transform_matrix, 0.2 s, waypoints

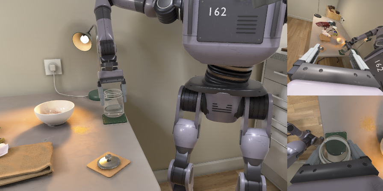R 245 -414 79, 22 18 -96, 59 -80 -1, 79. L 373 44 456, 21 -92 -33, -95 -27 17, 94. Camera 1114 8 441, -89 -30 -34, -32 95 -1
right matrix: 0.772 0.595 0.223 0.245 0.567 -0.804 0.180 -0.414 0.287 -0.013 -0.958 0.079; gripper: 0.079
left matrix: 0.241 -0.948 0.206 0.373 -0.277 -0.271 -0.922 0.044 0.930 0.165 -0.328 0.456; gripper: 0.094

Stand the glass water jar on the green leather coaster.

right matrix: 0.773 0.595 0.221 0.245 0.568 -0.804 0.178 -0.410 0.284 -0.012 -0.959 0.067; gripper: 0.069
